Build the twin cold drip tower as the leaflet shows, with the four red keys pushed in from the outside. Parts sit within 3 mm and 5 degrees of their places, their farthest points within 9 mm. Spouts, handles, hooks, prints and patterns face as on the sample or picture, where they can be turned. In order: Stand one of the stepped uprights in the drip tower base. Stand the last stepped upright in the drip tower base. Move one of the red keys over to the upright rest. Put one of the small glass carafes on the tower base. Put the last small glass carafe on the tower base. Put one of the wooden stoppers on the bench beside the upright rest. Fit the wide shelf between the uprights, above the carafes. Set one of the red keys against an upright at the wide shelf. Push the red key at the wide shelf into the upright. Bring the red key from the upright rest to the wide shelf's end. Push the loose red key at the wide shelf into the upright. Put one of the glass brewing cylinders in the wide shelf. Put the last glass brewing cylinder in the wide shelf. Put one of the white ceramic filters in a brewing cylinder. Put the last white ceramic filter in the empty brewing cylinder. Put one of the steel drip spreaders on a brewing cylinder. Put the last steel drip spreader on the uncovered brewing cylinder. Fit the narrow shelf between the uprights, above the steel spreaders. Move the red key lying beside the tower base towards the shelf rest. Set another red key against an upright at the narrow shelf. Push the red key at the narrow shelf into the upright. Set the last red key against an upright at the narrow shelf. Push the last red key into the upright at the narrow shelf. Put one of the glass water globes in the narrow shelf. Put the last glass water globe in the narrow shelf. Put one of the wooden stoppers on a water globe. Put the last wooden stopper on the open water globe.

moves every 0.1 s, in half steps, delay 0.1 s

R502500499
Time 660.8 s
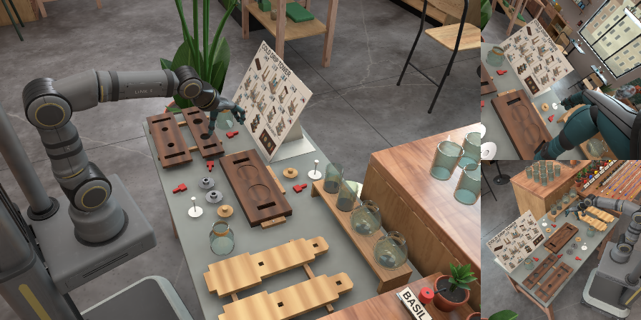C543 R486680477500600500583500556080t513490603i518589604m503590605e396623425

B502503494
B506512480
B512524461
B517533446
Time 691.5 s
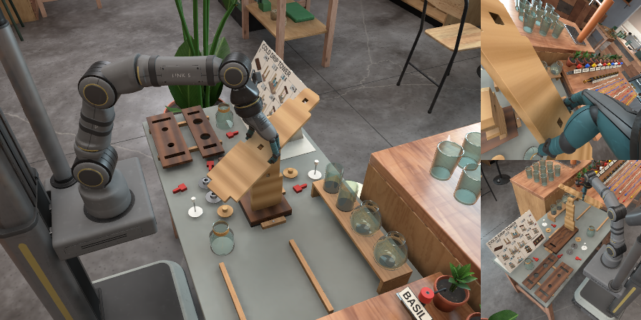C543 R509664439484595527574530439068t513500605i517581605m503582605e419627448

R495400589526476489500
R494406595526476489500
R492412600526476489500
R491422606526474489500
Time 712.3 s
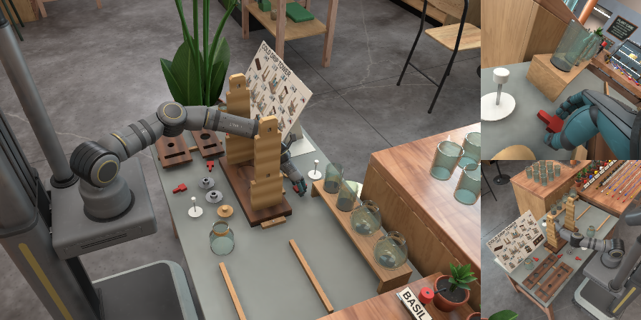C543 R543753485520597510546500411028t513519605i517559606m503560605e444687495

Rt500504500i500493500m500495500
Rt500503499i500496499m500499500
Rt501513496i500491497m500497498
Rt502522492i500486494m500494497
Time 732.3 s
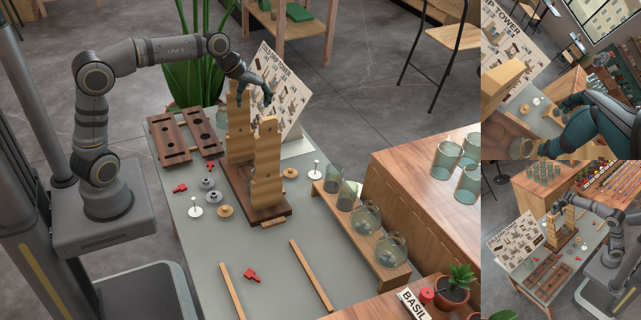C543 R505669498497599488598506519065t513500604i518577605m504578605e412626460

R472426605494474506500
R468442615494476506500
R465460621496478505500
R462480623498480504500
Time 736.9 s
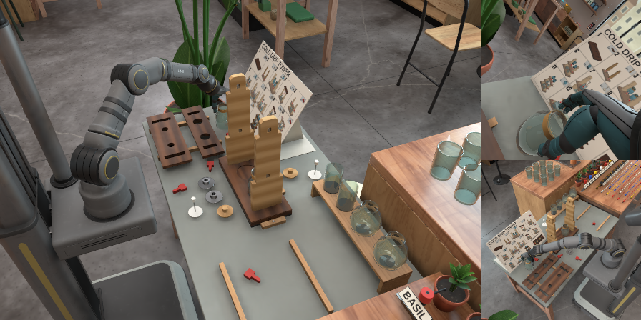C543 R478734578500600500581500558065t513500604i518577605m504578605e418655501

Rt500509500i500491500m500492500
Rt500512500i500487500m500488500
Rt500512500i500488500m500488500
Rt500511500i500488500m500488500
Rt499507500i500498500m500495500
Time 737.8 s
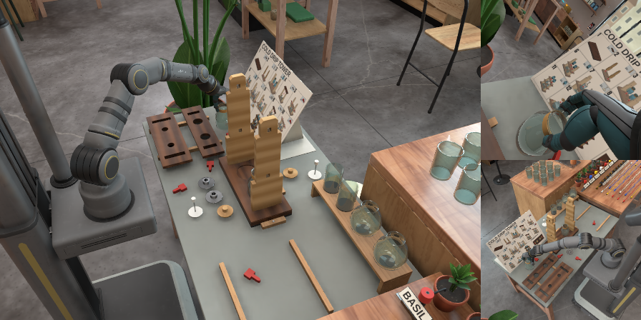C543 R478734578500600500581500558040t513512605i518564605m504564606e418655501

Rt501523495i500484497m500491498
Rt501522495
R502496499
R501488497
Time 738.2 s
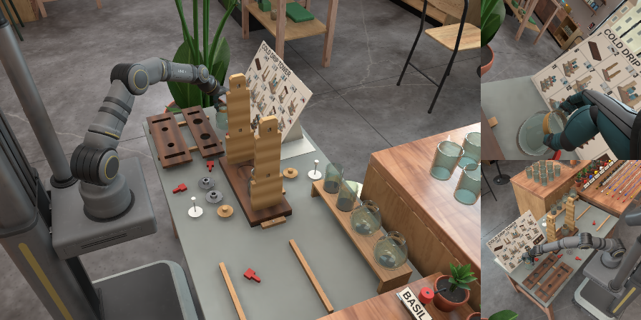C543 R478734578500600500581500558037t513513605i519563605m503564605e418655501

R500476496
R492456484499500503500
R485442467495500508500
R476434440490502518500
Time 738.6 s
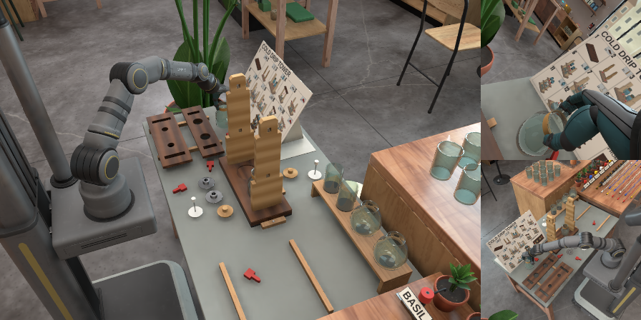C543 R478731577500600500581500558037t513513605i519563605m503564605e418653500

R469438416484502528500
R465450407481502535500
R469462409479502538500
R472470414475502540500
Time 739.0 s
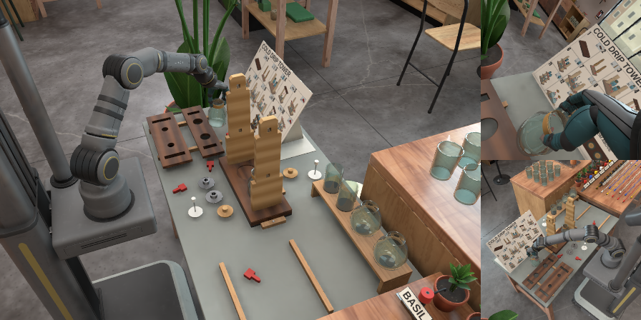C543 R473721565487599493581515557037t513513605i519563605m503564605e418643491

R476476417476502542500
R478478416476500542500
R478480413476500542500
R478480401476502542500
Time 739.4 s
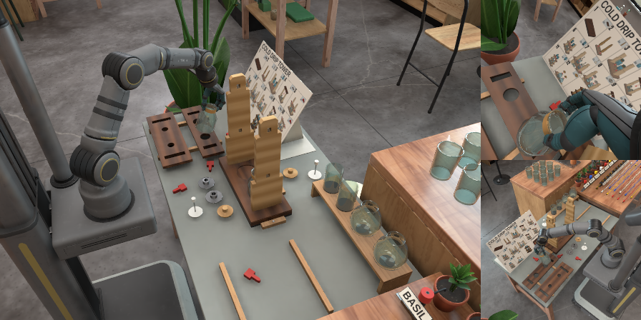C543 R467716551464591481575540552037t513513605i519563605m503564605e421639484

R479480391477502539500
R483480378481502530500
R486480371488500519500
R496480365498500504500t503523495i498485496
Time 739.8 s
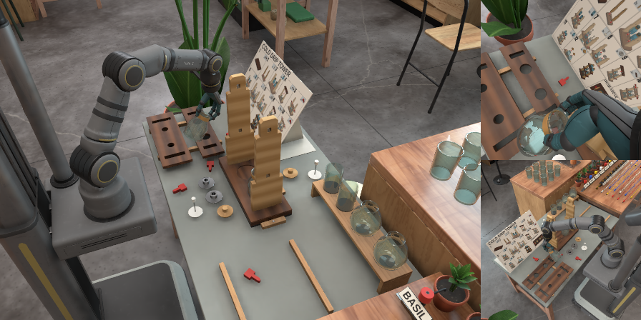C543 R463712530444577469563563544037t513513605i519563605m503564605e421634476

R508480365506500490500
R524482376513498476500
R538486391518498468500
R553490413521498462500
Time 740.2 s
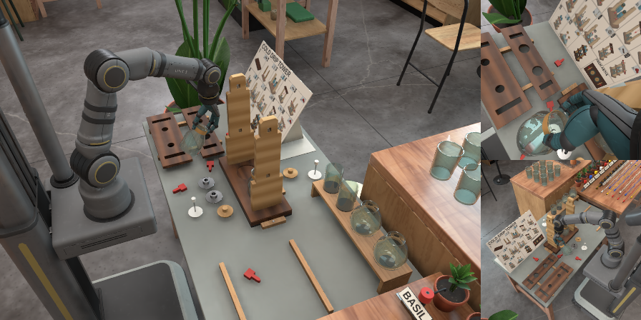C543 R463710511448580471566559546037t514513605i517563605m503563605e415628465

R563494434521498462500
R571500455523498461500
R579506472523498461500
R586512488523498461500
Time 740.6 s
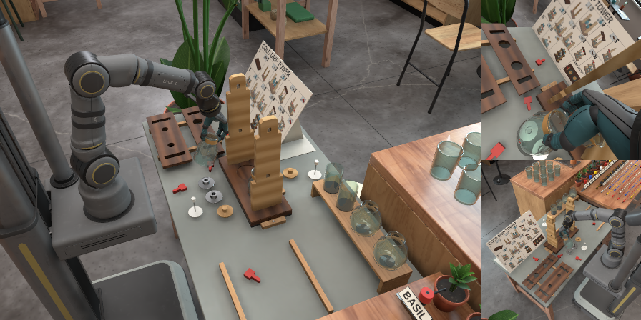C543 R475709498470594484577533554037t514513605i517563605m503563605e408624455

R593518500523498461500
R597532514521498464500t501523494
R596546520517500469500
R575558520511500479500
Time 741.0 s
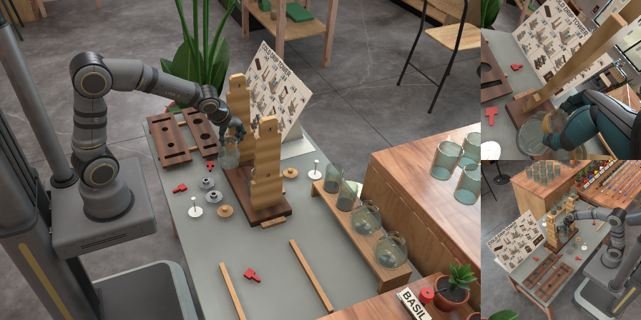C543 R490712498490599495581511558037t514513605i517563605m503563605e412625456

R549560515
R521552508
R508538505501500497500t500523495
R501522502
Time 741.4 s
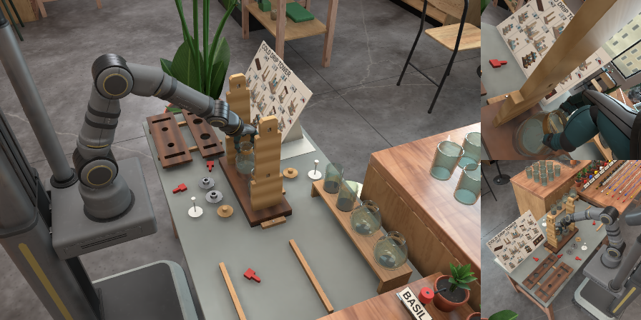C543 R500723501499600500581501558037t514513604i517563605m503563605e423629460

hold
hold
hold
hold
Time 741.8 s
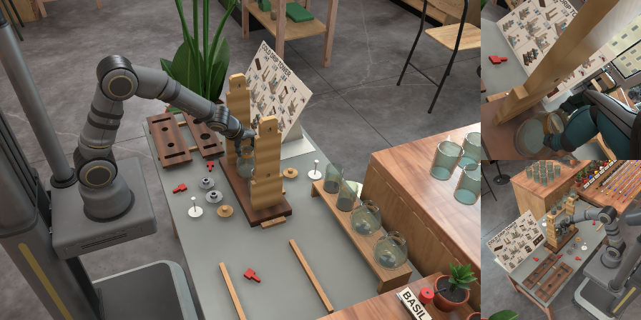C543 R500725501500600500581500558037t513513604i517563605m503563605e424630460

hold
hold
R501498502
hold
hold
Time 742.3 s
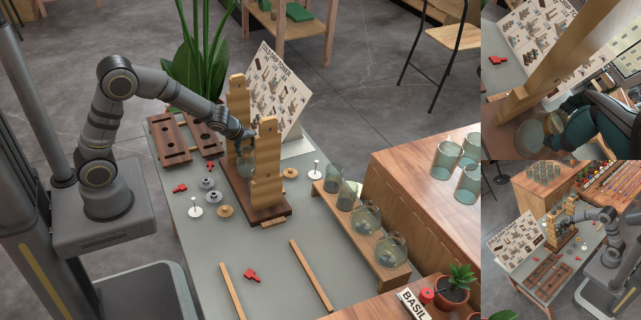C543 R500725502500600500581500558037t512513604i517562605m503563605e424630460

hold
R500504500
R500508500
R501512502
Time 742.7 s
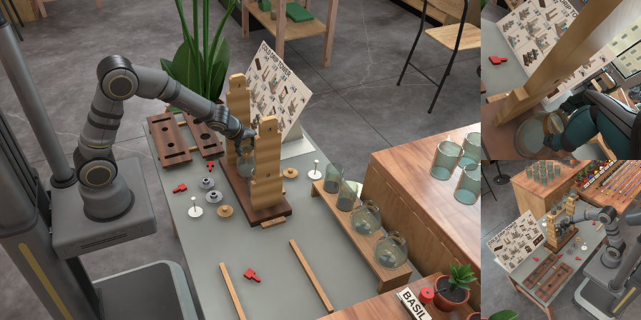C543 R500726502500600500581500558037t512513604i517562605m503563605e424630460

R502512499
R502512499
R502510499
R500506500
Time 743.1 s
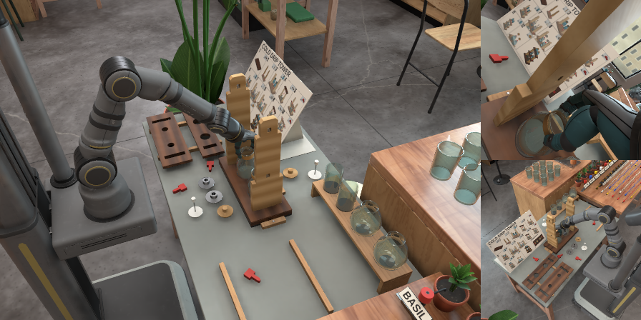C543 R500728502500600500581500558037t512513604i517562605m503563605e426631460

hold
hold
Rt501518497i500489498m500494499
Rt500506500i500496500m500498500
Rt500499500i500501500m500501500
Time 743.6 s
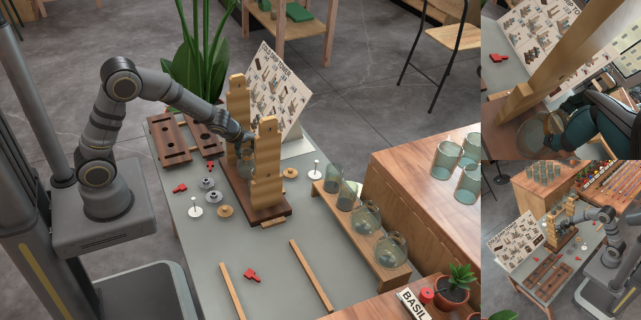C543 R500728502500600500581500558038t512512604i517562605m503563605e426631460

Ri500501500m500501500
Rt501499500i500502500m500502500
R502502499t501498500i500503500m500503500
Rt500495500i500506500m500506500
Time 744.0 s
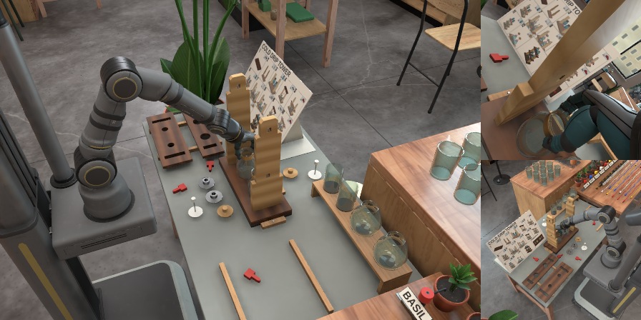C543 R500728502500600500581500558043t512510605i518565605m503566605e426631460

Rt500494500i500508500m500508500
Rt500496500
Rt501499500
R500498500
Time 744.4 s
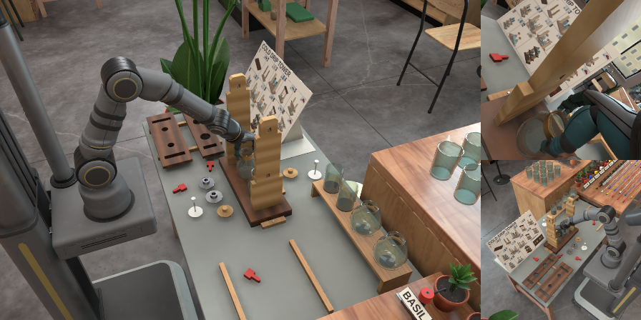C543 R500729502500600500581500558055t513505605i518572605m503573605e426631460

R500492500
R500484500
R502468499
R502458499
R501460497
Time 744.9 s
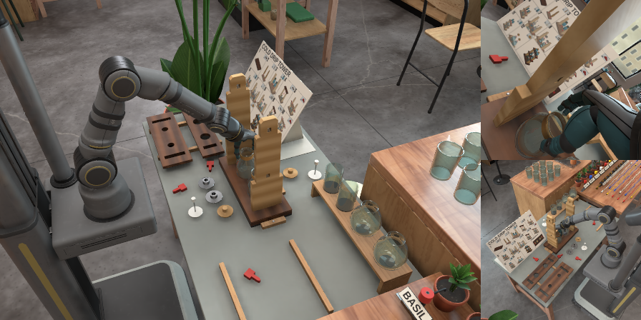C543 R500726502500600500581500558055t513505605i518573605m503573605e425630460

R499470498
R499482498501500502500
hold
hold
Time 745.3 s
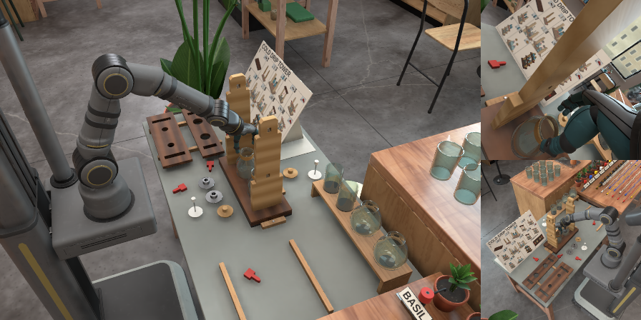C543 R500721502500600500581500558055t513505605i518573605m503573605e421629460

R502500499
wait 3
Ri500501500m501499500
Rt500497500i499505500m501489497
Rt500491500i497511500m501471483
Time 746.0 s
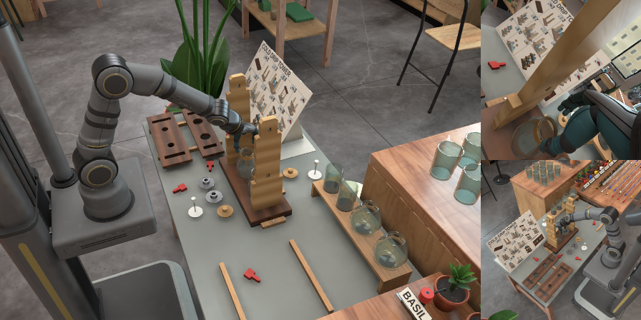C543 R500720502499600500581500558055t513505604i518573605m503573605e421629460

Rt500486499i496514499m501467467
Rt500487498i496511498m501476465
Rt500492499
hold
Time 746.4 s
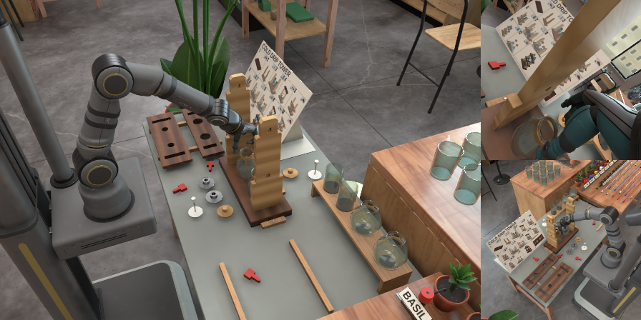C543 R500720502499600500581500558058t513493604i514588604m504539575e421629460

Rm500499495
Rm500500496
R503496498t500505501i500494501
R511488498500502500500t500511501i500489501
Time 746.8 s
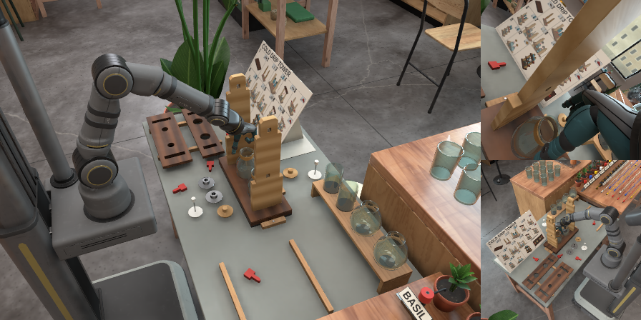C543 R500720502499600500581500558060t513489603i513587604m505536564e421629460

R527482498t500515501i500488500
R551480495500504500500t500513500
R579490495499504498500t500512500i500492499
R605504496499506498500t500512500i500490500
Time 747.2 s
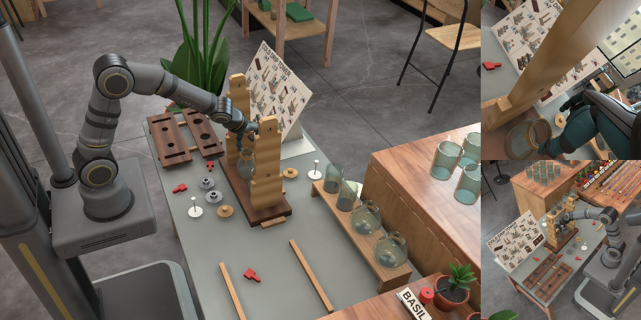C543 R504718502499600500582500557039t513503604i513574605m505536563e422629461

R619522501499510498500t500506500i500493500m500500499e580558541
R623538503500518500500t500501500i500498500m501500500
R616558507500526500500t500502500i500498500
R602576511501532497500i500495500
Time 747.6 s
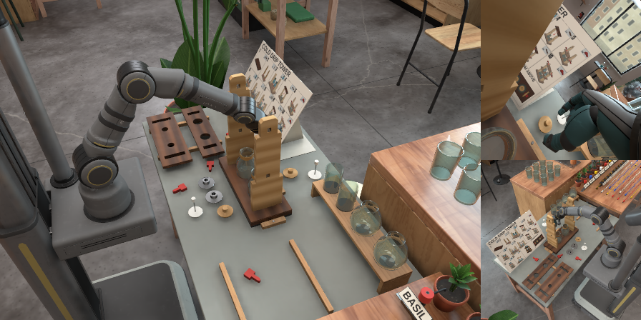C543 R523720501499600500585501553026t513512604i513566605m505536562e435638467

R579588511501530497500t500512498i501486498m500500498
R550590510501524497500t500501500i500499500m499500500
R526578505501514497500t500499500
R510558501m500500501
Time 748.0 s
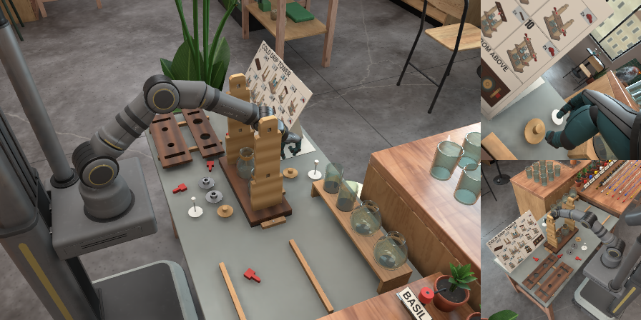C543 R538736503499600500593501537017t513518604i513559605m505536562e447655476

R502536499
Ri500501500
hold
hold
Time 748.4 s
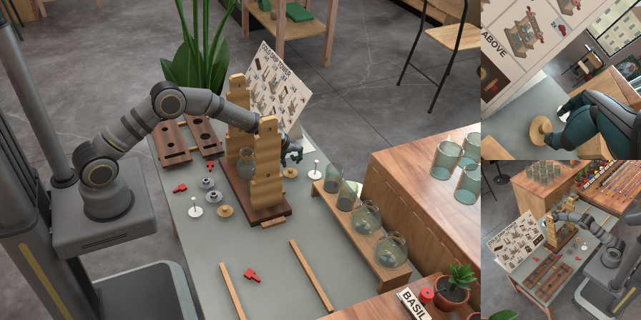C543 R539742503500600500594500535022t513515604i513563605m505536562e448657476

hold
R500506500
R500516500500502500500
R500528500
R502532499
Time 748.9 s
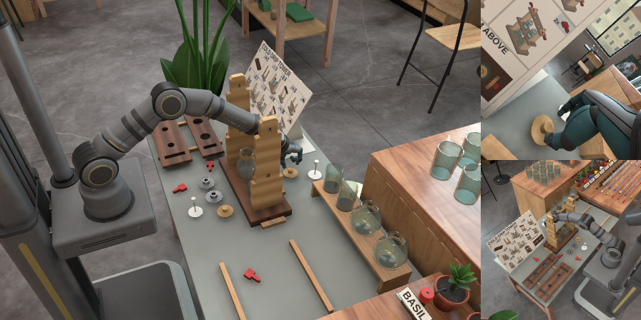C543 R538744503500600500594500535022t513515604i513563605m505536562e448657476

R499532498501500502500
R501526497
hold
hold
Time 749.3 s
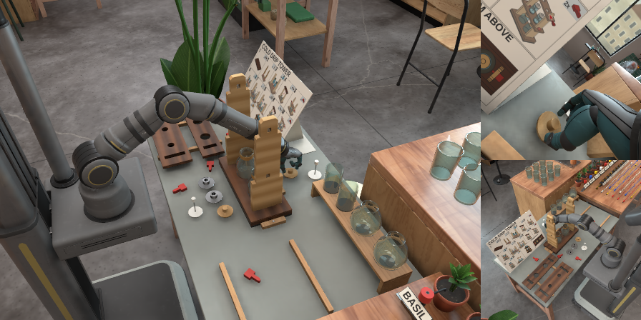C543 R538749503500600500594500534022t513515604i513563605m505536562e450660476

R500500500
Rt500503500i500498500
Rt500505500i500495500
hold
Rt500504500i500495500
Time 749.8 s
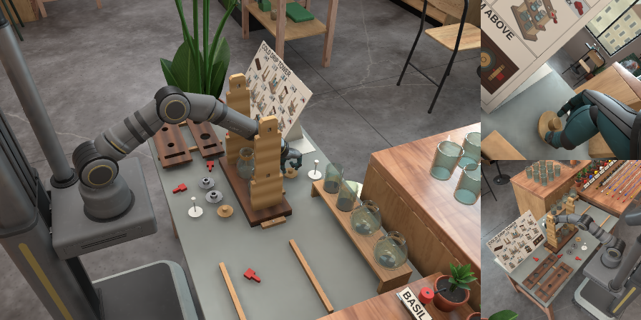C543 R538749503500600500594500534016t513519604i513560605m505536562e450661476

Rt500503500i500495500
Rt500503500
Rt500503500i500495500
Rt500504500i500495500
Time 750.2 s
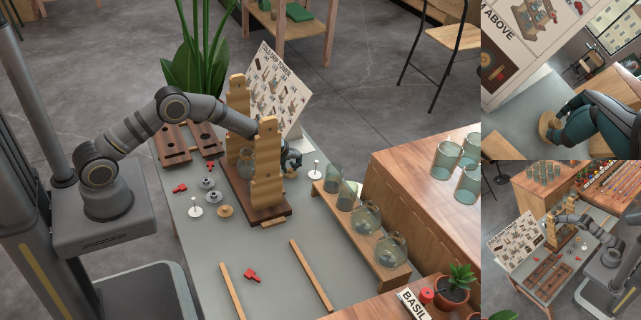C543 R538749503500600500594500534011t513522604i513555605m505536562e450661476

Ri500495500
Rt499504500i500495500
Rt500501499i501497499
Rt500505499i501494498m500500499
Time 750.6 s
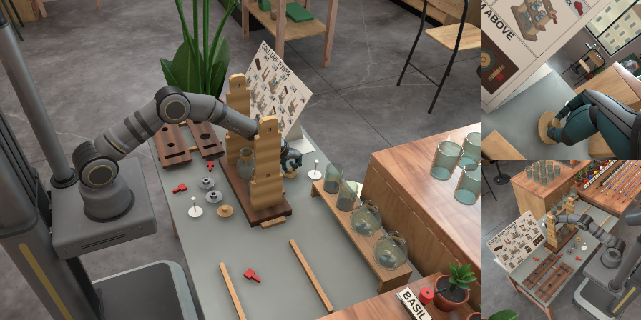C543 R538749503500600500594500534007t513524605i513552606m505536562e450661476

Rt501510497i502490496m500500497
Rt501511497
Rt501511497i501490497m500500497
Rm500500497
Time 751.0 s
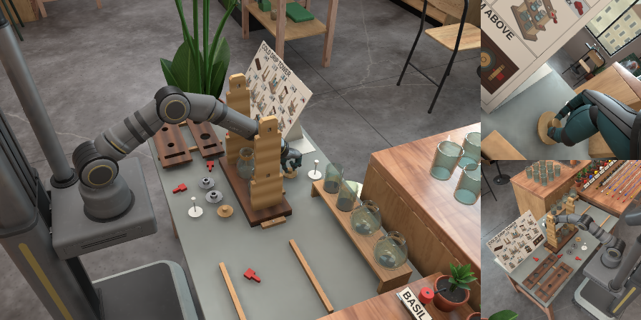C543 R538749503500600500594500534006t513525604i514550605m506536560e450661476

hold
R501488497m500500497
R501476497
R501450497
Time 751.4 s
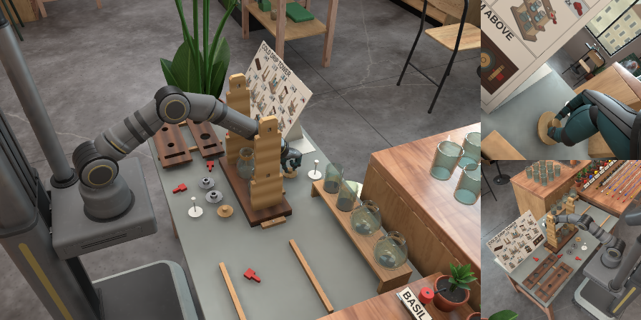C543 R538749503500600500594500534006t513525604i513550605m506537556e450661476

R502426496m500500498
R506396490498498501500
R508378481498496501500
R510368473498496501500m500501498
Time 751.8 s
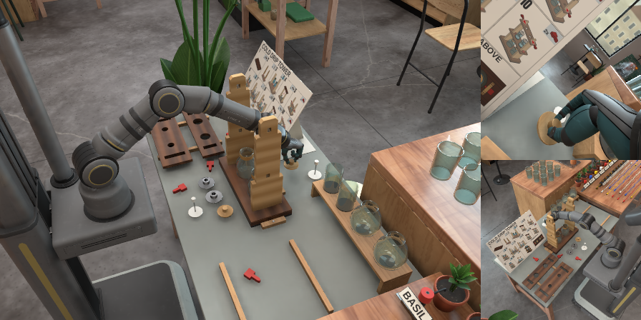C543 R539736502500600500594500535006t513525604i513550605m506537554e447655475

R511366468498494504500
R511368461498494504500e484470481
R513370455496492505500
R511372449498492504500
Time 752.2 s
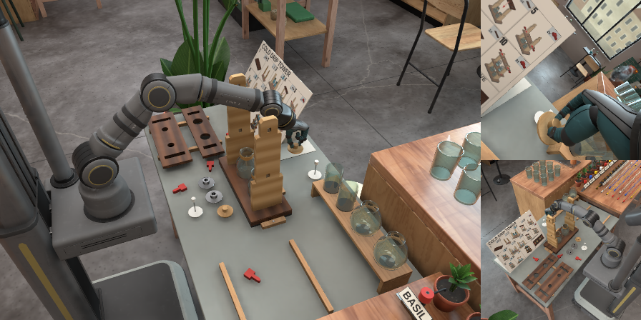C543 R541710496498600498592503539006t513525604i513550605m506538553e443647471

R509374441496492505500
R506378431498494504500
R500386423497494502500
R492400409497494502500
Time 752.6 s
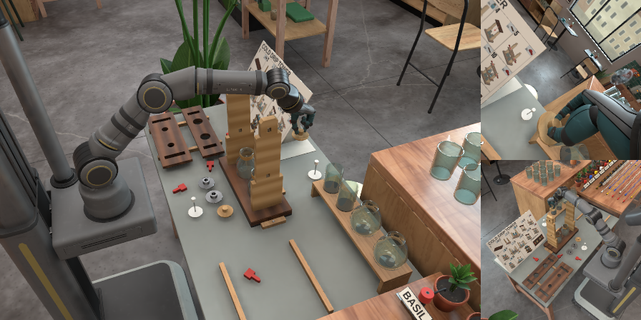C543 R542692487496600496591505542006t513525604i513550605m506538553e444645467

R483416398497494502500
R469444386
R455472382499498503500
R443510385
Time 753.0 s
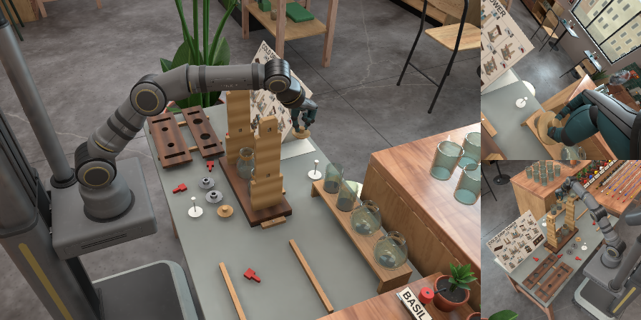C543 R539678469495600495589507545006t513525604i513550605m506538553e442642459

R435542395500502500500
R431570408502504499500
R431586420502504499500
R431596432502506499500
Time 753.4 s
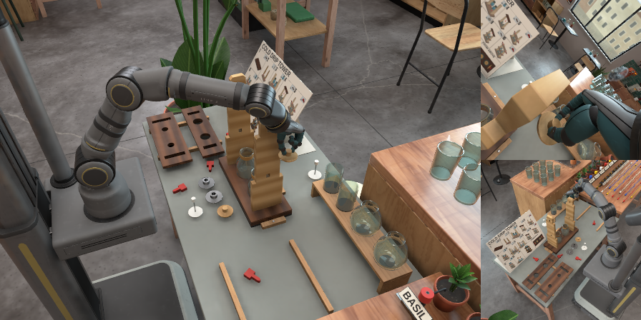C543 R526687450496600496590506543006t513525604i513550605m506538553e429631452

R434604440502506499500
R433608447502508496500
R435612453502508496500
R435614457503508498500
